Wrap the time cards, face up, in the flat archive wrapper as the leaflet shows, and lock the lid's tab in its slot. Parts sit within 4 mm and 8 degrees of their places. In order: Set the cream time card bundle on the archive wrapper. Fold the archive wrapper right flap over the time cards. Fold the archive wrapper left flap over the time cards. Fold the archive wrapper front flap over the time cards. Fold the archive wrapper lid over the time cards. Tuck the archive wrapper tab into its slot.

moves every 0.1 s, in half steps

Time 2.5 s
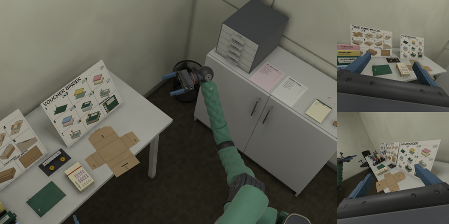C555 R525888559406509467467508594110e620989526 L415892380457508590590500543110e475978251

R500496496 L502498498
R502494496 L502494498
R502488498e498490500 L500488496e500494504
R502478498e498482500 L500480496e500484504
R500468496e496470500 L502470496e502474504
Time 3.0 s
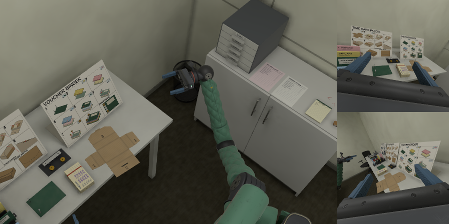C555 R525885559406509467467508594110e620987527 L415889380457508590590500543110e475976251

R502460496e496464500 L502462498e500466504
R502452496e498456502 L502452498e497458506
R502444498e497450506 L500446496e493454507
R500444496e497450506 L502446496e493454507
R500448496e496452504 L500450496e495456506
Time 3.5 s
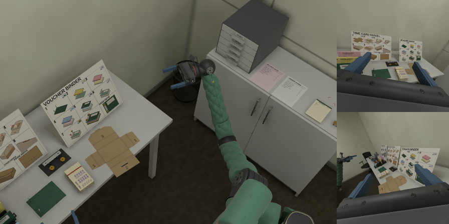C555 R525873559406509467467508594110e620976527 L415877380457508590590500543110e474965251

R500454496e498458500 L502456498e500460504
R502454498e498458500 L500456496e499460506
R502452498e498456500 L502454496e497460506
R502450496e496456502 L500452496e497458506
R500454496e496458500 L502456498e498460504
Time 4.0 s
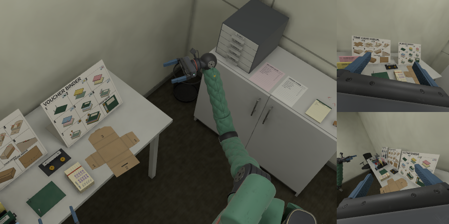C555 R525861559406509467467508594110e620964527 L415866380457508590590500543110e474953251

R500456496e496458500 L500456498e500460504
R502456496e498458500 L502456496e499460506
R502454496e498456500 L500454496e499460506
R502450498e496454502 L502452496e499458506
R502454498e496458500 L502456496e500460504
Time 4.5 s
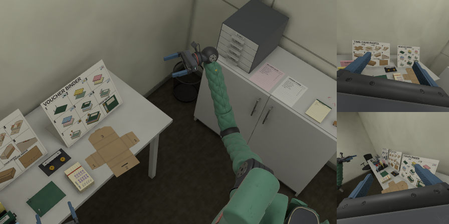C555 R525852559406509467467508594110e620953527 L415856380457508590590500543110e474942251

R500454496e496456502 L502454496e497458506
R500456496e498460500 L500458498e499460506
R502452496e496456500 L500456498e499458506
R502450496e496454502 L500452496e497456506
R502454496e496458500 L502454496e497460506
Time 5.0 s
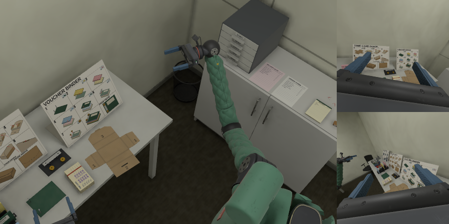C555 R525839559406509467467508594110e620942527 L415843380457508590590500543110e474931251

R500454496e498456502 L502454496e497460506
R500456498e498456500 L502456496e499460506
R502454498e496456500 L502454496e499458506
R502450496e496454502 L502452496e497458506
R502450496e496454502 L500454496e497458506
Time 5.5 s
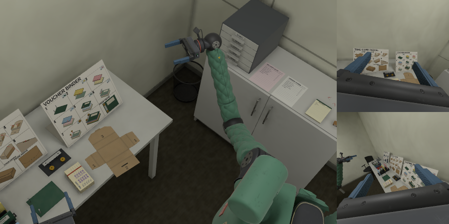C555 R525828559406509467467508594110e620930527 L415832380457508590590500543110e474919251

R502456496e496458500 L500458496e499460506
R502462496e496462496 L500464496e504464504
R500472496e497470494 L502472496e504472502
R500480496e496480498 L502482498e502482504
L502490498
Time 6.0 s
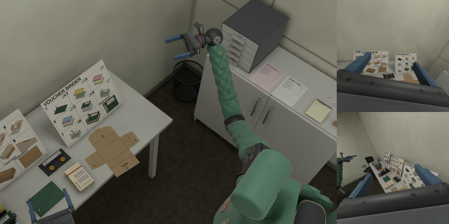C555 R525821559406509467467508594110e620922526 L415825380457509590590500543110e476911251

hold
L500496496
hold
hold
hold
B498494495
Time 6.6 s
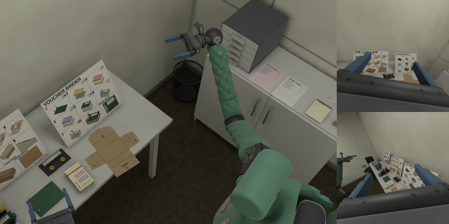C555 R525821559406509467467508594110e620922526 L415825380457508590590500543110e475910251

B494483486
B490471476
B486462468
B483455461
B482450457
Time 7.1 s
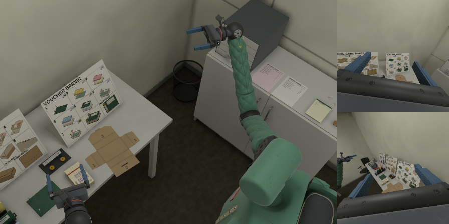C555 R555821578403509476476508597110e647922536 L430825410466508594594501534110e477910276

B481448456
B482450457
B484456461
B487463468
B490473477
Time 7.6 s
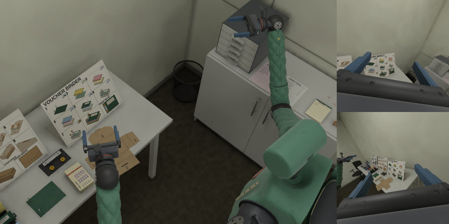C555 R604821602401509489490508599110e689922548 L456825453479509597598501521110e485910312

B495486488
hold
hold
hold
hold
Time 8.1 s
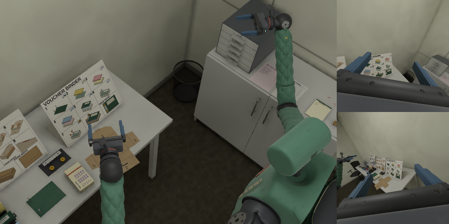C555 R610820603401509491492508599110e695922549 L459826458481508598598500519110e486910318

hold
hold
hold
hold
R499496494 L489524495496496498500
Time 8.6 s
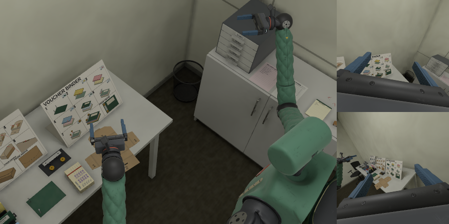C555 R611821605401509491492508599110e695922549 L460825459481509598598500519110e486910318

R500496496 L482552498493494495500
L474578499489490495500
L468592498487488494500
L464602498485488492500
L464602498483488490500
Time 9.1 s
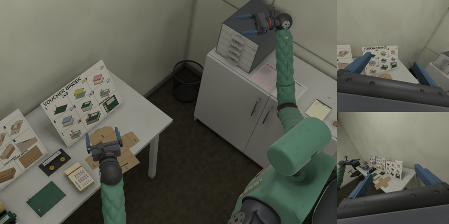C555 R611821605401509491492508599110e695922549 L453845459474519595596498527110e491915313

L462602498483486492500
L462602496485486492500
L464602496485486492500
L464604498483486492500
L466602498483488492500
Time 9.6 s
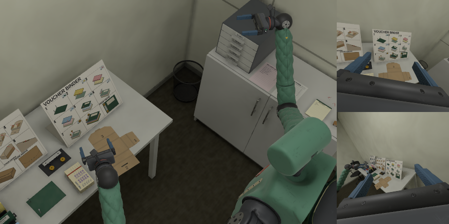C555 R611821604401509491492508599110e695922549 L443873459465535587592496539110e497921311

L464600498485488492500
L464600496485486492500
L466600496485486492500
L466600496485486492500
L466600496485488492500
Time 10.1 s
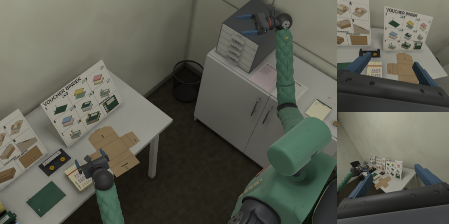C555 R611821604401509491492508599110e695922549 L434900459458549577587496550110e502927312

L464602496483486492500
L464602496483486492500
L466600496485486492500
L466600496485488492500
L466598496485488492500
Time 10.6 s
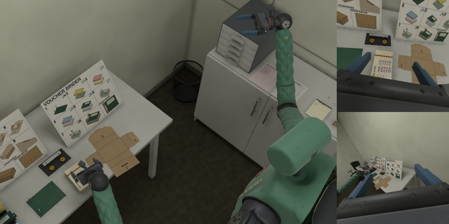C555 R611821605401509491492508599110e695922549 L425927459455563563580498560110e505931317

L468590494485488492500
L476576495487490492500
L480556496491492495500
L488528497
L498508498498498500500
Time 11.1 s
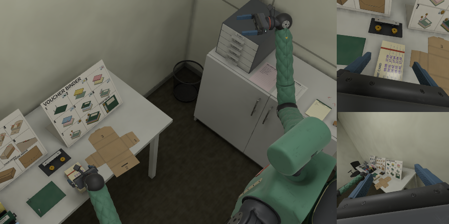C555 R611821605401509491492508599110e695922549 L419945459454571554575499566110e505934322

hold
hold
hold
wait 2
L502496496
hold
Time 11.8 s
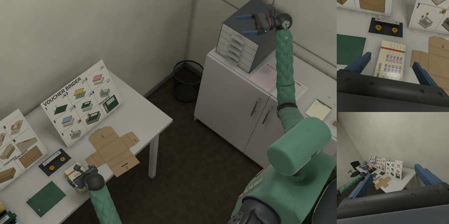C555 R611821605401509491492508599110e695922549 L419945459453571553575500566110e505934322

hold
hold
L494520503500498500500
L487542509
L487552511502498500500
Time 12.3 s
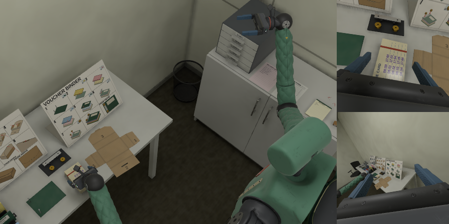C555 R611821604401509491492508599110e695922549 L417951460453571552574500567110e506935324

L487546507
L493542505
L496536504
L498520502
hold
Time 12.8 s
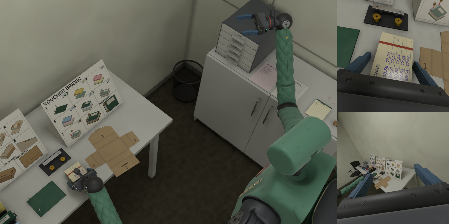C555 R611821604401509491492508599110e695922549 L415960462453571553574500567110e508938327

hold
L500498498
L500498498500500500460
L500498498500500500460
L500496498500500500460
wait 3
L500498496500500500460
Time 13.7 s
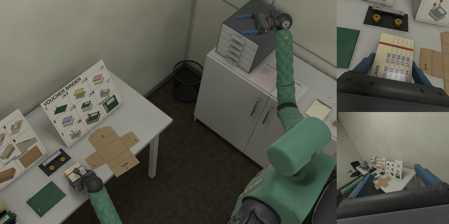C555 R611821604401509491492508599110e695922549 L415960462453571553574500567085e508938327

L500498496500500500490
L500498496500500500490
L500498498500500500490
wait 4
R475502491500496498500 L500472496
R443508487500492496500 L502446498
R416516480499488494500 L507428507500508500500
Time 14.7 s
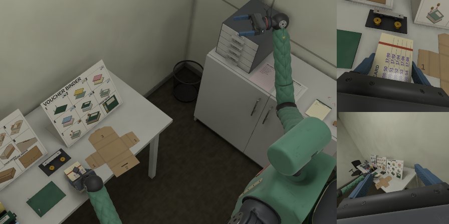C555 R605822604401510488489508599110e694921550 L415955462452571552574500567085e507936327

R404518477499486494500e460490518 L518438518500520500500
R399518472501486492500e452488519 L527452529502530500500
R397518468501486492500e447486520 L532474536502536500500
R397518464501486490500e447486520 L534488538502540500500
R398520460501486490500 L536494538500540500500
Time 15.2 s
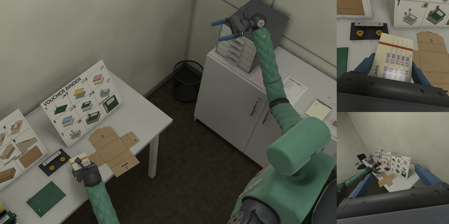C555 R579828597405517476477510597110e683918554 L422946470467571563589500546085e500930326

R398518456503484490500 L538498537500540500500
R405518455503486490500 L536498536502540500500
R405520451503486490500e432488512 L536498536502540500500
R405520449503486490500e427490508 L536498536500540500500
R406522445505486491500e425490507 L536500534500540500500
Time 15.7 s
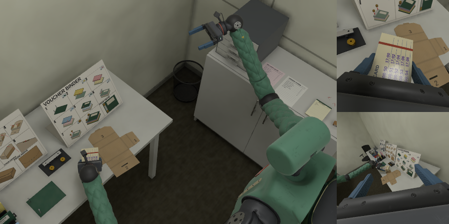C555 R553834586411526464465510593110e669915558 L431947480491571570599500512085e495926331

R408522441505486489500e429488506 L536500534502540500500
R411524437505486489500e427488504 L538500535502540500500
R413524436507486489500e427486502 L536496534500540500500
R417528436507486489500e430488500 L537498532500540500500
R417532432507486489500e426490496 L537498532500540500500
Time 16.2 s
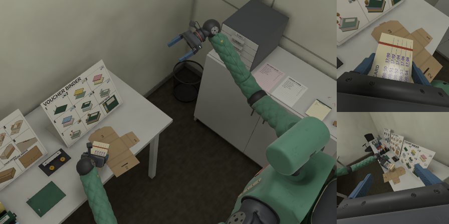C555 R529842571419538454454510588110e652912559 L441948490517571569597500476085e491923341

R421532431508486487500e426490494 L539500533500538500500
R424536429510486487500e426488492 L535498532500538500500
R428538427512486487500e431488490 L537500532500540500500
R428544425512486485500e431490488 L537498530500540500500
R434546426512486485500e433490486 L537498530500538500500
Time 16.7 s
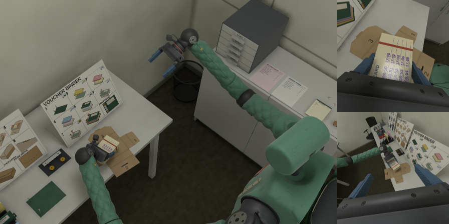C555 R508853554431551448444509583110e636909558 L450949499540571559583500444085e489921355

R436550426514486485500e433490484 L535498530500540500500
R442554427514486485500e438492483 L533496530500538500500
R448560428516486484500e442492483 L531498526500534500500
R452570428518486482500e444494481 L520496516500522500500
R457572435518486482500
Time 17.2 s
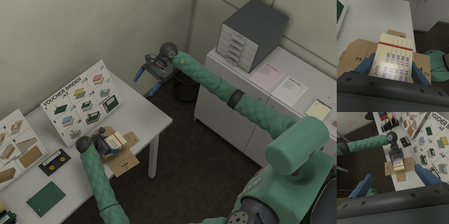C555 R493869535447567448435507576110e623907554 L458950506556571544562500421085e487917370

R463580435520486482500
R468586442522486480500 L500496496
R477592451522486480500e460500481
R484600460524486481500e464502480
R495606475527488479500e476502485
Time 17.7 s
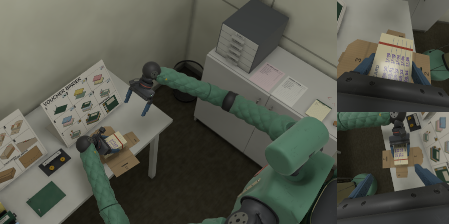C555 R485893522466584457427505568110e614907550 L458950506556571544562500421085e487917370

R502608486529488479500e481498490
R510608499529488479500e489498495
R519608514529490479500e492498497
R525606529529490479500e498498502
R530602540530492481500e502496504
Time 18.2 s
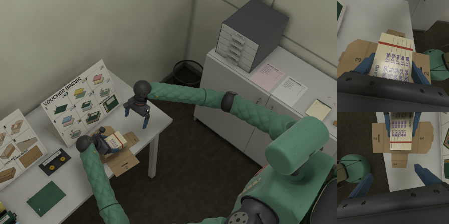C555 R487922523487597478421504561110e614907550 L458950506556571544562500421085e487917370

R534596552530492481500e505494507
R536584558528494483500e507494507
R532562552522496486500
R526544539515496490500
R515522524509498495500
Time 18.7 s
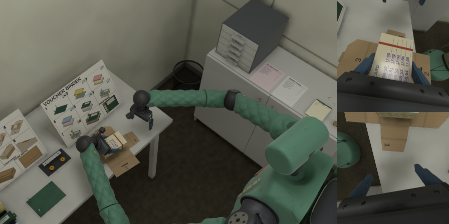C555 R495942536502600499418502558110e618906553 L458950506556571544562500421085e487917370

hold
hold
hold
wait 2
R504494498 L504494500
hold
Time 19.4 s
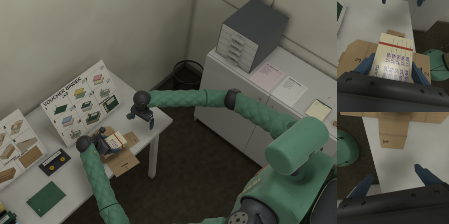C555 R495943537502600500418502558110e619905553 L458949506556571544562500421085e487917370

hold
hold
L502514498
L502530496500502500500
L502536496
L500528498
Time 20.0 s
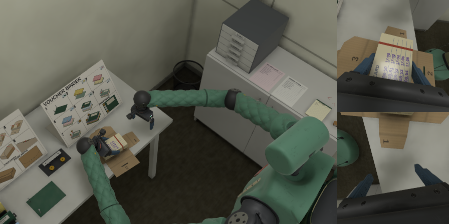C555 R496943537502600500418502558110e619905554 L458955506556571543561500421085e488918370

L502522498
L502516498
hold
L502500500
hold
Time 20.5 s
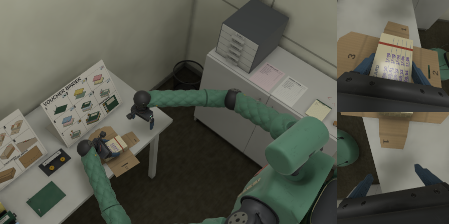C555 R496943537502600500418502558110e619905554 L458959506556571543561500421085e489919371

hold
R502496498500500500460 L502496498500500500525
R502496498500500500460
R502496498500500500460
R502496500500500500460
R502496500500500500460 L502498500
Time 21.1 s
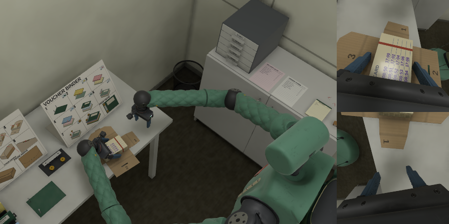C555 R496943537503600500418502558057e619905554 L458959506556570543561500421110e489919371

R502498500500500500460
R502498498500500500464
hold
hold
hold
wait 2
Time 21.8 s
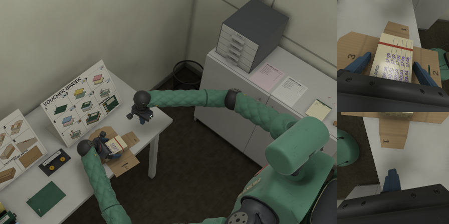C555 R496943537503600500418502558000e619905554 L458960506556570543561500421110e489919371

L502492498
L502472498
L500452496500500502500e492488515
L491440489497502508500e484478512
L480444478492506513500e477468507
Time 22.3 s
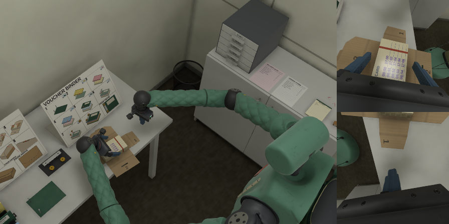C555 R496943537503600500418502558000e619905554 L457950505554573542560501420110e488917370

L466464464488508519500
L457488453485510524500
L451500450483512528500
L448502448482514530500
L450502448482512530500
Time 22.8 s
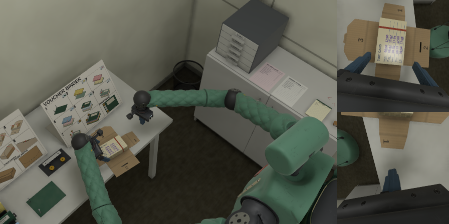C555 R496943537503600500418502558000e619905554 L444949492539589525551502414110e480907365

L450502446482512530500
L451500450482512530500
R500500498 L448500448480512530500
R495514493 L449500450480512530500e488474503
R487532486 L448502448482512530500
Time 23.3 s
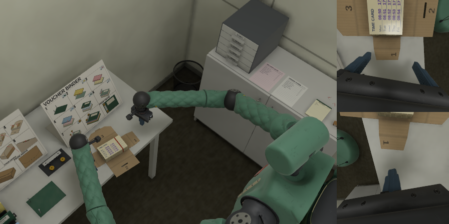C555 R495945536503600500418502558000e618906553 L430950479515599507541500409110e474898359

R480548480 L453510452483512528500
R476556477 L455518457485510526500
R480548482 L475530473490506517500
R483536486 L491536489
R495518493 L502524498
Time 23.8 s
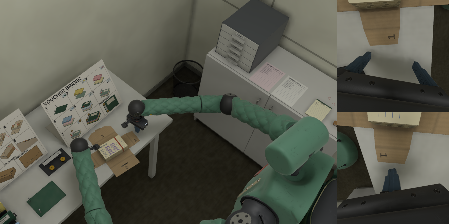C555 R489957531503600500418503558000e614909548 L422957472500600498536498407110e473896356

hold
hold
R502496500
L502498500500500500486
R502504500 L502502502
